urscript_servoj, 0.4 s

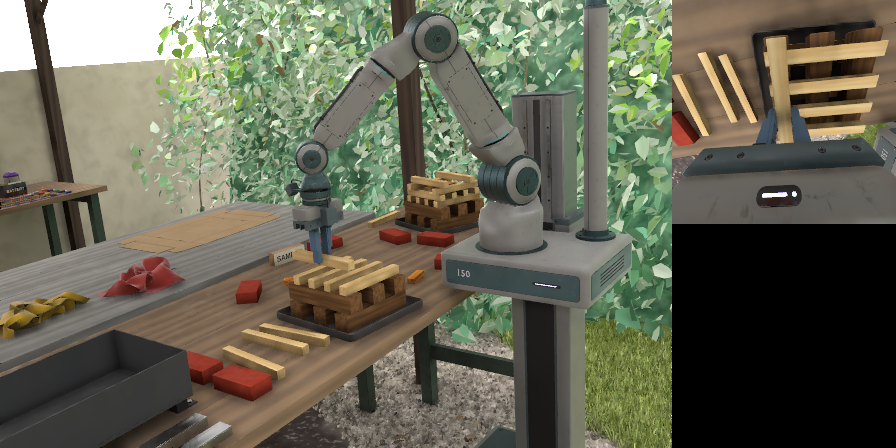R joints 22 25 -20 113 12 44 46, 413 -282 159, -1 0 -100, -100 9 1, 19. Torso joints 548. Base. Camera 1495 692 585, -74 -63 -24, -63 77 -9
servoj([0.3889, 0.4317, -0.3481, 1.9759, 0.2049, 0.7747, 0.8086])
rq_move(211)
set_torso([0.548])
set_base([0.000, 0.000, 0.0000])

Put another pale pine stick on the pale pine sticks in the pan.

servoj([0.3873, 0.4435, -0.3429, 1.9750, 0.2129, 0.7626, 0.8090])
rq_move(227)
set_base([0.000, 0.000, -0.0004])
